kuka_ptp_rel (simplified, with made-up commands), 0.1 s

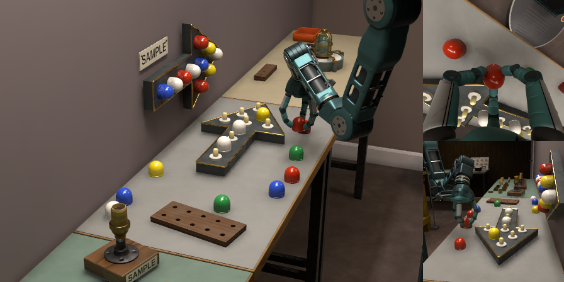R joints 39 10 115 -32 -98 -138, 334 -277 70, 0 0 -100, 6 100 0, 34, tips 0 -24 151, 22 13 152, -24 14 152. Torso joints 694. Base. Camera -32 1691 887, 29 -87 -41, -95 -31 0

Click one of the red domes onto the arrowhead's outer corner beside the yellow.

PTP_REL {A1 -1.44, A2 3.05, A3 -3.06, A4 -0.67, A5 -0.63, A6 0.99}
GRIP(19.9)
